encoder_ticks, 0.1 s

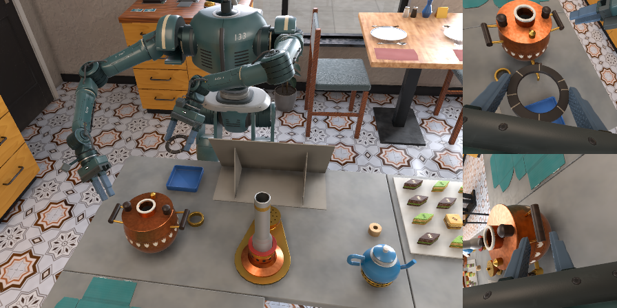R joints 57 62 -74 78 -64 37 3, 580 -330 162, 52 52 -67, 0 -79 -61, 30. L joints 102 -1 -110 113 47 -68 -81, 396 -126 253, 59 -32 -74, -50 -86 -2, 85. Torso joints 455. Base. Camera 1331 261 1024, -75 -16 -64, -17 98 -5
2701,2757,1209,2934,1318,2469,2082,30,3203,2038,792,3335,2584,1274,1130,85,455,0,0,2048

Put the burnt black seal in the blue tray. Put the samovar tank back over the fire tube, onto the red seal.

2700,2757,1210,2934,1319,2469,2082,30,3127,2007,726,3330,2478,1287,1175,70,455,0,0,2048
